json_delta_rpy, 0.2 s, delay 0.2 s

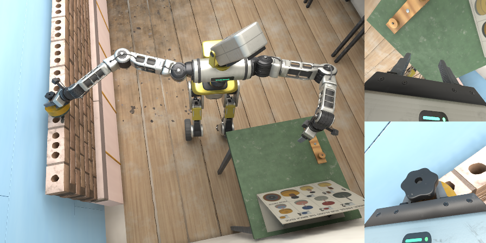R 144 -928 264, 1 -90 -43, -93 15 -34, 36. L 401 395 203, 0 1 -100, 74 -67 -1, 72. Base. Camera 784 -216 1401, -39 -1 -92, 6 100 -3

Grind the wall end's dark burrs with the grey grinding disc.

{"right": {"position": {"x": -2.3, "y": 25.0, "z": -1.4}, "grip": 0.25}}
